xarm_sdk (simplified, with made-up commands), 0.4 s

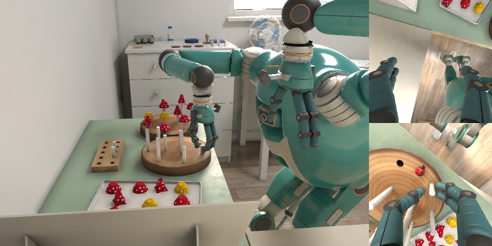R 372 -34 64, 1 1 -100, -49 87 1, 22, tips 0 -20 145, 12 18 147, -12 19 147. L 296 325 263, 0 0 -100, 0 -100 0, 126, tips 0 75 145, 12 -74 147, -12 -74 147. Base. Camera 677 874 528, -24 -90 -37, -96 27 -1
right.set_servo_cartesian([372.5, -33.7, 64.3, 179.7, 0.7, -150.7])
right.set_gripper_position(147)
right.move_thumb(0.0, -20.2, 145.5)
right.move_index(11.5, 18.2, 146.7)
right.move_middle(-11.5, 19.0, 147.0)
left.set_servo_cartesian([295.6, 325.3, 262.6, -180.0, -0.1, 0.0])
left.set_gripper_position(850)
left.move_thumb(0.0, 75.1, 145.5)
left.move_index(11.5, -74.1, 146.5)
left.move_middle(-11.5, -74.1, 146.5)
base.move(0.0, 0.0, 0.0)

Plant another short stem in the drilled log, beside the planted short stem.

right.set_servo_cartesian([372.5, -33.7, 69.3, 179.7, 0.7, -150.7])
right.set_gripper_position(190)
right.move_thumb(0.0, -22.8, 145.3)
right.move_index(11.5, 22.0, 146.9)
right.move_middle(-11.5, 22.1, 146.8)
base.move(-0.1, 0.1, 0.0)
